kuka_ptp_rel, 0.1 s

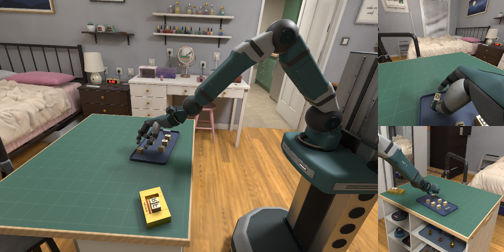R joints 4 34 105 -11 56, 726 -4 50, 46 47 -75, 71 -70 0, 18, tips 15 24 124, 15 69 126, 7 44 74. Torso joints 472. Camera 593 644 428, -5 -91 -42, -100 4 4

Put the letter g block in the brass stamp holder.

PTP_REL {A1 0.13, A2 0.81, A3 -0.30, A4 -0.52, A5 -0.08}
GRIP(17.5)
